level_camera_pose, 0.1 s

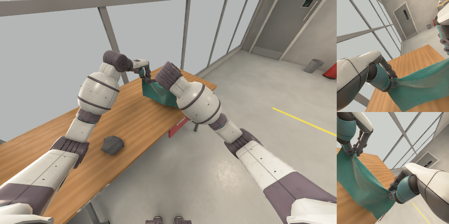R 42 413 558, 15 95 25, 23 -28 93, 0, tips 20 45 154, 30 64 155, 7 65 155. L -140 412 666, 16 95 26, -41 30 -86, 0, tips 20 -44 154, 30 -65 156, 7 -64 155. Base. Head 0 49. Camera 1500, 0 75 66, 100 0 0
R510603389515595525523472593000t500500500i500500500m500500500 L465603417516595526459530414000t500500500i500500500m500500500 B500500500 E500500

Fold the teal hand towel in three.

R520594391514594532510466594000t507540482i498473487m500487493 L471594412515593533471536412000t506460482i498527487m500512493
